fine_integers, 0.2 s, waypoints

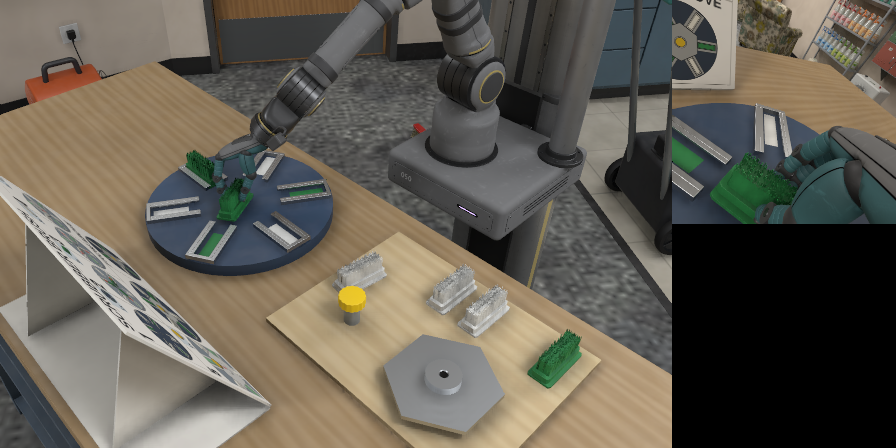R 542 -125 53, 26 14 -96, 50 -87 0, 16, tips 14 24 104, 19 53 105, 3 53 105. Base. Camera 1036 654 726, -53 -56 -63, -73 69 0
54188,-12477,5318,-29325,-7829,-4451,1637,1407,2376,10402,1870,5265,10531,321,5281,10503,0,0,0

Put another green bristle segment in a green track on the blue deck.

55371,-11819,4690,-29702,-8155,-4176,173,1714,5992,8550,1613,2742,9304,387,3954,9872,97,38,-1
